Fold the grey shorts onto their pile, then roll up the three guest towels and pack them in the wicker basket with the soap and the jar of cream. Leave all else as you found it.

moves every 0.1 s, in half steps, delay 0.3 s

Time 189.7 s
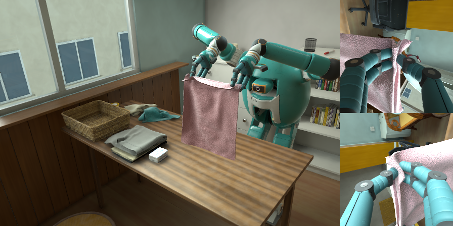C523 R519580543440547435532588535000t500497646i512512645m488512646e539547653 L555580507441547435468412465004t500508646i512487645m488487645e659577530

hold
hold
hold
hold
hold
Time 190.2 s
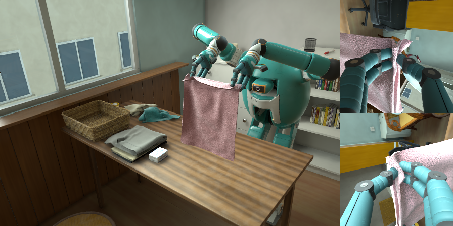C523 R519580543440547435532588535000t500497646i512512645m488512646e539547653 L555580507441547435468412465004t500508646i512487645m488487645e659577530

hold
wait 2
R483502482498502501500 L480502477499504503500
R463504462495502503500 L459506455496506505500
R445514442495500503500 L444516441494504506500
R438522435495498503500 L441522436493500504500
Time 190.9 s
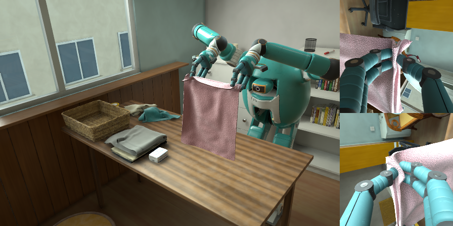C523 R518580542440547435532588535000t500497646i512512645m488512646e539548652 L555580507440547435468412465004t500508646i512487645m488487645e659577530

R450530446495498503500e506534458 L452530448495498503500
R467534464 L468534466497498502500e474516508
R490540488500498500500 L490542488500498500500e493516500
R504546507502498499500 L505546508502500499500e510516493
R520568523507500496500 L521570525506500494500
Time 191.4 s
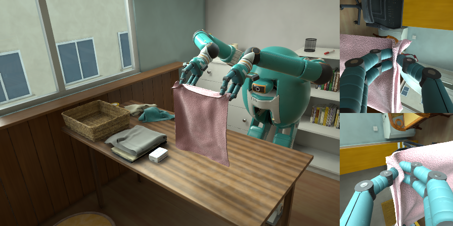C523 R505586528439543434529590532000t500497646i512512645m488512646e539557641 L541586493438543434471410468004t500508646i512487645m488487645e649583532

R529568533507500493500 L531566532507500493500
R534572537509500492500 L534572537509500492500
R533566536509500492500 L534566537509500492500
R531562537507500493500 L534564537507500493500
R534562537507500493500 L534562537508500495500
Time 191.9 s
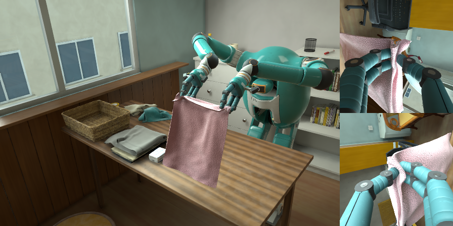C523 R509602533441548435532588536000t500497646i512512645m488512646e536559644 L545601497440548436467412465004t500508646i512487645m488487645e654589529

R535558539507500493500 L534560540508500495500
R536556541507500493500 L536556541507500493500
R537558542507500493500 L537558542507500493500e523512495
R537558542507500496500 L537556542507500493500
R537556542507500496500 L539554544507500493500
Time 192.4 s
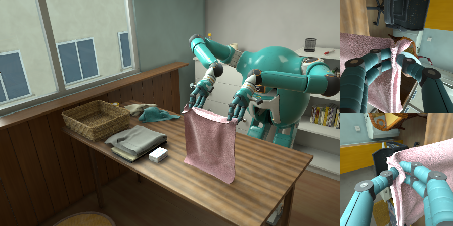C523 R518618543445556439538583541000t500497646i512512645m488512646e532562648 L554618508443556439463417459004t500508646i512487645m488486645e661595526

R537556542507500493500 L539556544507500493500
R537554542509500492500e497506499 L537554542507500493500
R537554542509500492500 L537554542509500492500
R539554541509500492500 L540556543509500492500
R537554542507502493500 L539552544507500493500e512514500
